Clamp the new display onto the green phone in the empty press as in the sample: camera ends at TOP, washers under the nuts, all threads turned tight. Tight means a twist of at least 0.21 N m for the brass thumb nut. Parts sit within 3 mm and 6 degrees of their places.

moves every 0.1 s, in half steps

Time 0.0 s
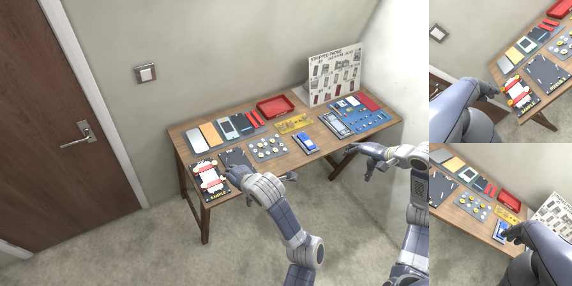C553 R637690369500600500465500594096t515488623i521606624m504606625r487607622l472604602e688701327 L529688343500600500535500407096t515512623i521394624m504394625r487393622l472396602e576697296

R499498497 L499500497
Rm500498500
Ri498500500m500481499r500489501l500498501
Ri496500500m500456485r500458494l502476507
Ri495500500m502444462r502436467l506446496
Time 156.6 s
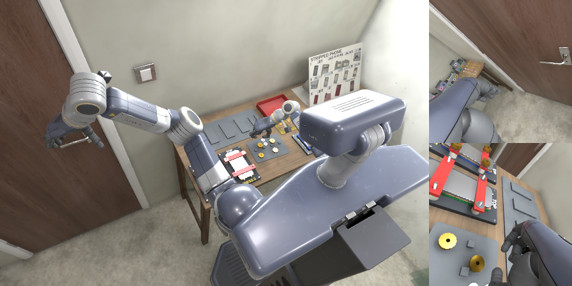C553 R570755451500600500401500488015t518526607i517568608m506544574r490540566l478539559e634726393 L413641352500600500598500482096t515512623i521394624m504394625r487393622l472396602e482645371

R553522538500450500500
R534528522500462500500
R517524510500476500500
hold
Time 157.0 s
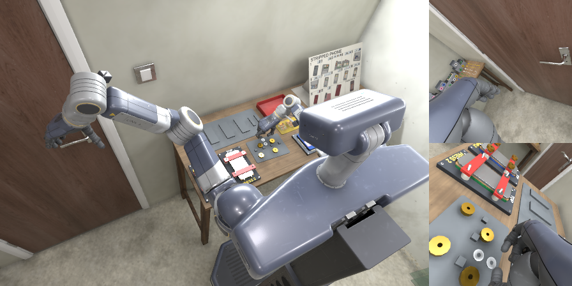C553 R576761456499600499407499464015t518526607i517568608m506544574r490540566l478539559e635720402 L413641352500600500598500482096t515512623i521394624m504394625r487393622l472396602e482645371

hold
hold
hold
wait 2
R499500497
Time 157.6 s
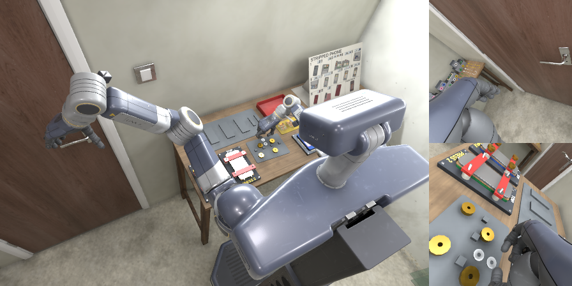C553 R576761456500600500407499464015t518526607i517568608m506544574r490540566l478539559e635719402 L413641352500600500598500482096t515512623i521394624m504394625r487393622l472396602e482645371

hold
R499500497
hold
hold
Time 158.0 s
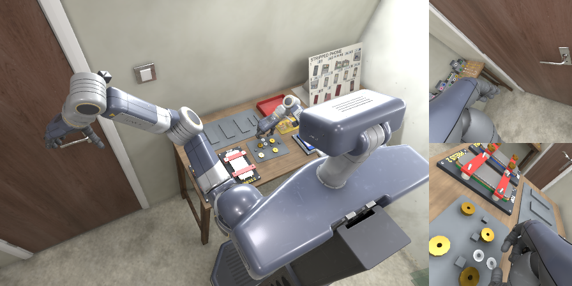C553 R576761455500600500407499464015t518526607i517568608m506544574r490540566l478539559e635720402 L413641352500600500598500482096t515512623i521394624m504394625r487393622l472396602e482645371

R501508498501500498500
R501516498
R499520497
R499520497
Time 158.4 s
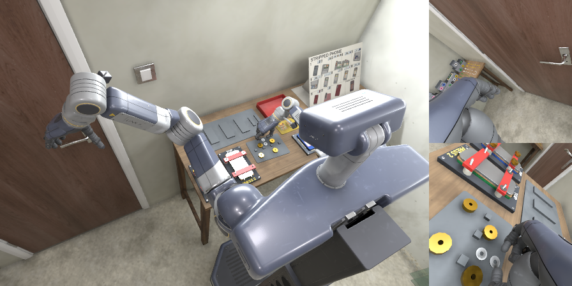C553 R576764455500600500407500464015t518526607i517568608m506544574r490540566l478539559e634720401 L413641352500600500598500482096t515512623i521394624m504394625r487393622l472396602e482645371

R501518498
R503516499
R501510498
R501504498
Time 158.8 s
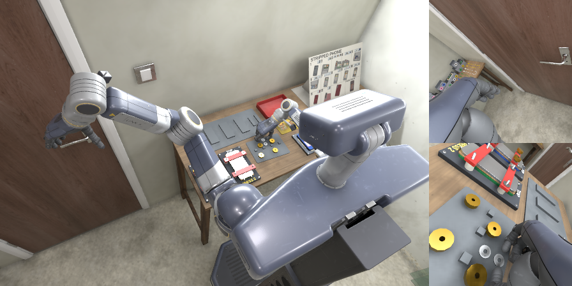C553 R576768456500600500407500464015t518526607i517568607m506544574r490540566l478539559e633721401 L413641352500600500598500482096t515512623i521394624m504394625r487393622l472396602e482645371

Rt499500500
Ri499501500
Rt500504500i500496501
Rt500505500
hold
Rt500503500i501495500
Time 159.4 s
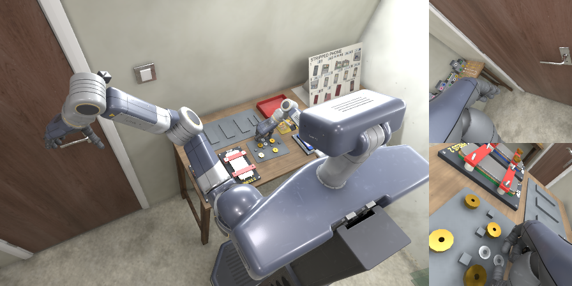C553 R575767455500600500407500464010t517530607i517565608m506544574r490540566l478539559e633721401 L413641351500600500598500482096t515512623i521394624m504394625r487393622l472396602e482645371

Ri501495500
Rt500501500
Rt500502500i500497500
Ri499500500
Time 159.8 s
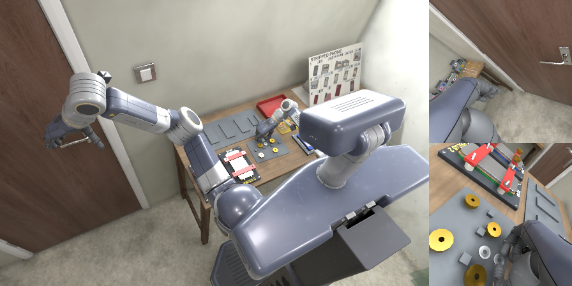C553 R576768455500600500407500464006t517532607i518562608m506544574r490540566l478539559e633721401 L413641352500600500598500482096t515512623i521394624m504394625r487393622l472396602e482645371

Rt500501499i500497499m500500499r500500499l501500499
Rt501502498i501496498m500500497r500500497l501500497
Ri501495498
Rt501503498m500500497r500500497
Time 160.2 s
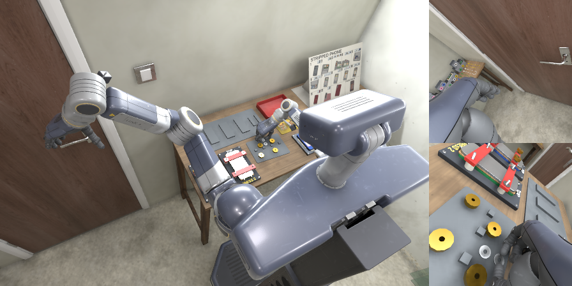C553 R576768456500600500407500464006t518532606i518561607m506544571r490540564l479539557e633721401 L413641352500600500598500482096t515512623i521394624m504394625r487393622l472396602e482645371

Rm500500497r500500497l500500498
Rm500500497l500500498
Rm500500497r500500497l500501498
Rm500500497r500500497l501501498
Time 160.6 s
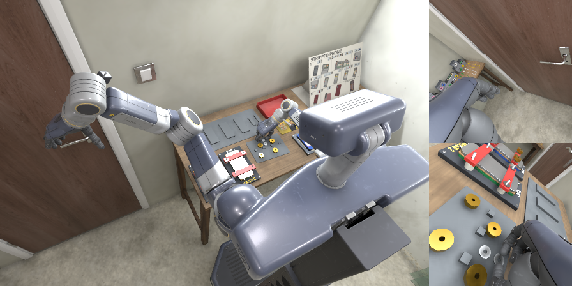C553 R576768456500600500407500464006t518532606i518561607m506544568r490540560l479540555e633721401 L413641352500600500598500482096t515512623i521394624m504394625r487393622l472396602e482645371

R501494498
R502484496m500500497r500501498l500501498e506494505
R500466491e511492505
R494452480t500502499i501496499m500500499r500502499
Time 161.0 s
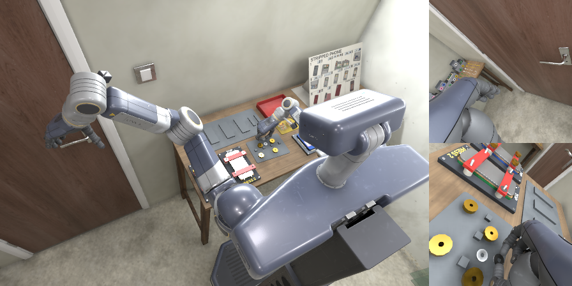C553 R575763454500600500407500464006t518532606i518561608m506544565r490541558l478541552e635720401 L413641352500600500598500482096t515512623i521394624m504394625r487393622l472396602e482645371

R483444457m500500501r500501500l500500501
R473448430i500497499m500500502r500501501
R464464411m500500503r500500502l500499502
R462484403
